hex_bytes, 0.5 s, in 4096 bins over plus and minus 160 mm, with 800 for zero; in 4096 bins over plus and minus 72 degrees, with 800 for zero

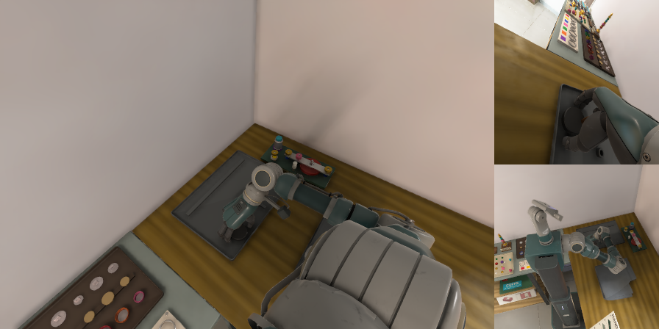R -27 664 312, -1 100 1, -85 0 -53, 66, tips 15 6 124, 24 87 125, 6 87 125, -10 40 66, -21 39 59. Base. Head -46 48. Camera 683, 0 74 67, 100 0 0

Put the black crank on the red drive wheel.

7FD8007EF8038048006E97FE84D8018017A87FF8017A47FE800800800800800800800800800800800
